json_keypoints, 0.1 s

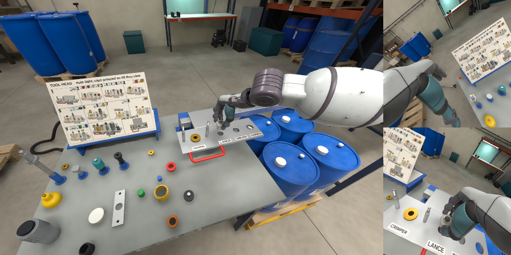R 642 -261 229, 0 15 -99, 100 4 1, 30, tips 21 31 153, 35 81 155, 9 81 154. L 635 544 434, 1 0 -100, -100 -1 -1, 119, tips 21 14 152, 30 -130 154, 6 -130 154. Base. Head -14 44. Camera 217 -20 647, 70 -18 -69, -24 -97 0
{"right": {"points": [641.9, -279.1, 347.3, 617.3, -261.9, 228.4, 667.2, -260.0, 228.9], "thumb": [21.3, 31.0, 153.2], "index": [34.5, 81.4, 154.9], "middle": [8.6, 81.4, 153.7]}, "left": {"points": [633.5, 544.2, 554.3, 565.0, 543.3, 433.8, 704.0, 544.1, 434.9], "thumb": [21.4, 13.5, 151.9], "index": [29.9, -129.6, 153.6], "middle": [5.8, -130.1, 154.5]}, "base": [0.0, 0.0, 0.000], "head": [-0.246, 0.766]}

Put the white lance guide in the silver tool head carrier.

{"right": {"points": [638.7, -282.6, 342.3, 620.2, -265.7, 223.7, 655.7, -264.7, 223.6], "thumb": [24.9, 52.8, 147.2], "index": [32.2, 67.7, 151.0], "middle": [8.9, 73.7, 151.1]}, "left": {"points": [634.7, 544.4, 553.5, 566.0, 543.7, 433.1, 705.0, 544.5, 433.9]}, "base": [0.0, 0.0, 0.001]}
